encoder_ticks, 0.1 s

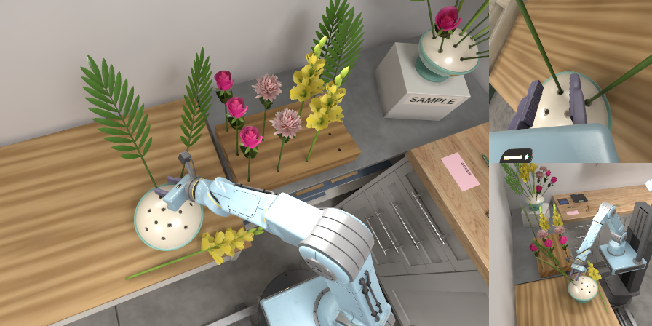R joints -30 29 1 110 -23 -26 -134, 587 360 985, 63 61 -48, 55 -79 -28, 41. Torso joints 451. Base. Camera 269 315 1793, 34 -20 -92, -36 -93 7
1709,2381,2065,3299,1786,1750,523,41,451,0,0,2048

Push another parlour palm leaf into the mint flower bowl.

1702,2325,2015,3397,1825,1675,487,41,451,0,0,2048
